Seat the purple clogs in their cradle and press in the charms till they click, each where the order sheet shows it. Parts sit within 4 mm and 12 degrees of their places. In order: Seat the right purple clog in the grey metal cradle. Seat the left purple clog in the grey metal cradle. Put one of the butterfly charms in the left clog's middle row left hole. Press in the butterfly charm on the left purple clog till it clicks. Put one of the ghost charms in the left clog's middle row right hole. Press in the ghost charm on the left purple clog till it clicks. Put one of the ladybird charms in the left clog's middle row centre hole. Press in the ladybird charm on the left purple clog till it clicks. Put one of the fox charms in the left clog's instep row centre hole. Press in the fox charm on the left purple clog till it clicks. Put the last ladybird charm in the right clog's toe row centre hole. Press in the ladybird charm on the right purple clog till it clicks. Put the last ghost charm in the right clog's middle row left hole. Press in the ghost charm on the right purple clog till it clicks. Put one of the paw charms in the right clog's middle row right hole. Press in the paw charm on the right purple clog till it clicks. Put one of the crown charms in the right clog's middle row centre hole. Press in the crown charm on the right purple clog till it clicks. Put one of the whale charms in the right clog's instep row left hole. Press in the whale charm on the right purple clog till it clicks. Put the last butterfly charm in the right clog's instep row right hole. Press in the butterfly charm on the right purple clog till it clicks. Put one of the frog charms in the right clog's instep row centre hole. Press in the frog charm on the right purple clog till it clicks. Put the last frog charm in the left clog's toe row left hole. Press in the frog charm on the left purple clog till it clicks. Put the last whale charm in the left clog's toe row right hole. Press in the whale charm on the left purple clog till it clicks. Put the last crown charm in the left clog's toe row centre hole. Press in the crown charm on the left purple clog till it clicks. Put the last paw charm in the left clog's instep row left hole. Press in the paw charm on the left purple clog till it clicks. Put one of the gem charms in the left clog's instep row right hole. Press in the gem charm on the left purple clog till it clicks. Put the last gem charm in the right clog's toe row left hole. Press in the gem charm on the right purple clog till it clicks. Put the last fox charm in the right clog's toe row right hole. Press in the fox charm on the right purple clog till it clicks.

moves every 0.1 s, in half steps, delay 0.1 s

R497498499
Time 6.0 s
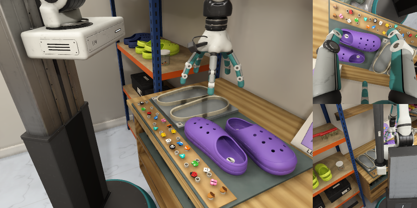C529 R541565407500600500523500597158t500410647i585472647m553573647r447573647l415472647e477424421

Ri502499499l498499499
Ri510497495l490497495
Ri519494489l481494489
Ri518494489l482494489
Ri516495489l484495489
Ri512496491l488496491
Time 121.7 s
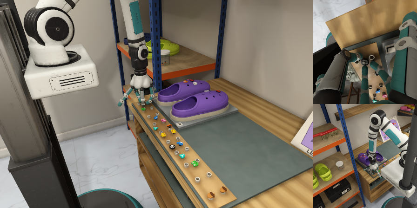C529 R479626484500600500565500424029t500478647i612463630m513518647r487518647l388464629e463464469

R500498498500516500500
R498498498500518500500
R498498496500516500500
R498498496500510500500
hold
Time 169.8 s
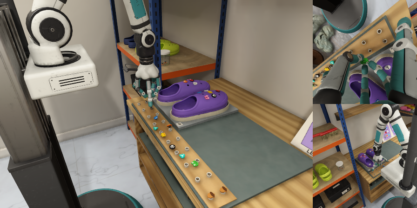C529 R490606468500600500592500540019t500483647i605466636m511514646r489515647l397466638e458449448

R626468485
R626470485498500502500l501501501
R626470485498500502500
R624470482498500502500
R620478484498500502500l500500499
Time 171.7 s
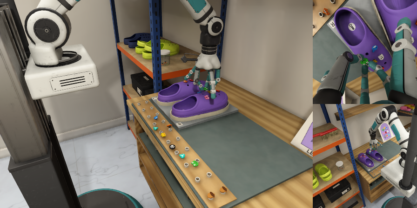C529 R549598461497600498592503540019t500483647i605466636m511514646r489515647l400467639e480464441

R493520509496496502500
R493526509496496502500
R495522506
R498514502498498500500
hold
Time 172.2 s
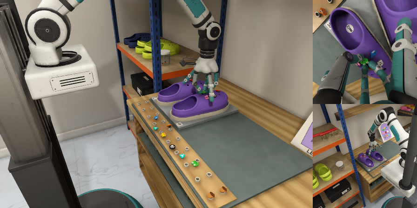C529 R548603463496600496591506542019t500483647i605466636m511514646r489515647l400467639e483468444

R498500498500500500500
hold
hold
Rt500502499m499499499r501498499
R498498498t500499500m499500500r500499500
Rm500501500r500501500
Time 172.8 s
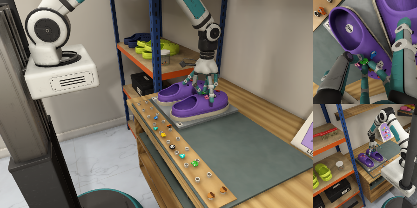C529 R548604463496600495590506542019t500483647i605466636m511514646r489514647l400467639e483468444

Rm501501500r499501500
Rt500499500m501501500
Rm501501500r499502500
Rt500497500m502503500r497503500
hold
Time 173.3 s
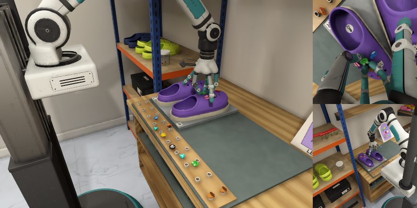C529 R548604463496600495590506542022t500481647i605466636m511515646r489516647l400467639e483468444

Ri502499499r499502500l497499498
Ri505498496l492498495
Rl491497493
Ri504499496l492497494
Ri504499496l496498496
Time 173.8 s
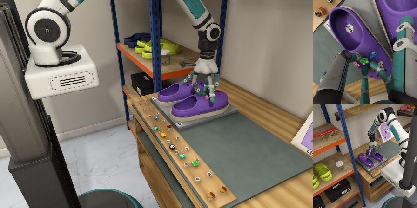C529 R548604463496600495590506542028t500478647i608465634m513518646r487518647l392465634e483468444

Rl497499498
Ri503499497l496499496
hold
hold
R498490498t500497500m502503500r498502500
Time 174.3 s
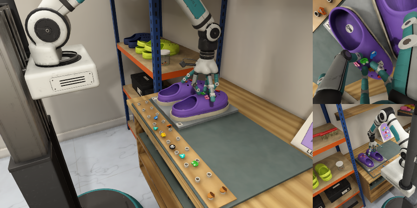C529 R548604463496600495590506542028t500478647i612464629m513518647r487518647l389464630e483468444

R500484498t500493500m504505500r496505500
R504484500t500490500m506508500r494508500
R510488503502500498500t500491500m505508500r495508500
R514494505m504505500r496505500
R518498506504500500500
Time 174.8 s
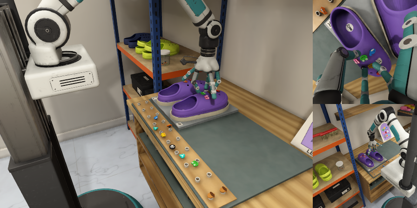C529 R549601464496600496590505543046t500469647i613464629m518525646r482525647l387463629e482467444

R518498506504500500500r499501500
R518498506
R516502506502500498500
R512506505
R506506501
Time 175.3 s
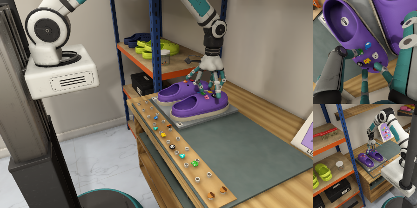C529 R554601466497600498590504543052t500466647i613464629m520527646r480527647l387463629e484470444

R500508498
R496514498
R496518498
R496524498
R496526498t500498501
